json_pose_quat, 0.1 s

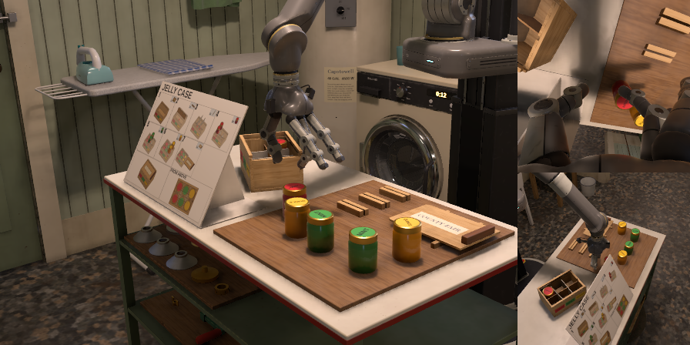R 625 225 132, -1 2 -100, -50 87 2, 52, tips 0 -39 176, 30 124 157, 0 37 178, -30 124 157. Base. Camera 1110 1615 610, -27 -91 -33, -95 29 -4
{"arm": {"position": [0.625, 0.225, 0.132], "rotation": [0.002, 0.258, -0.966, -0.011], "gripper": 0.052, "thumb": [0.000, -0.039, 0.176], "index": [0.030, 0.124, 0.157], "middle": [0.000, 0.037, 0.178], "ring": [-0.030, 0.124, 0.157]}, "base": [0.000, 0.000, 0.000]}

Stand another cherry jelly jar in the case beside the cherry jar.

{"arm": {"position": [0.633, 0.269, 0.128], "rotation": [-0.002, 0.304, -0.953, -0.008], "thumb": [0.000, -0.038, 0.176]}}
